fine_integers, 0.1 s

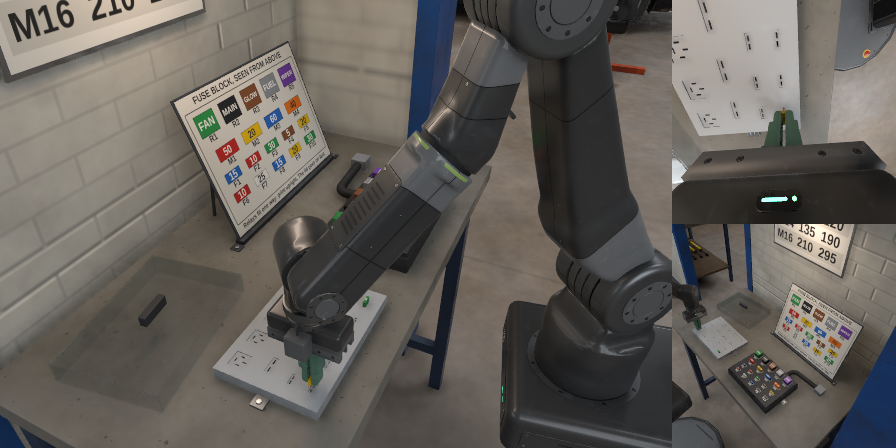R 453 158 31, 0 0 -100, -98 18 0, 4. Base. Camera 279 631 653, 23 -79 -58, -96 -27 -1
45267,15788,3130,-20092,24141,-55,401,0,0,0

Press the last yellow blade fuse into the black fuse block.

44930,13935,5753,-20094,24150,-53,1,4,0,0
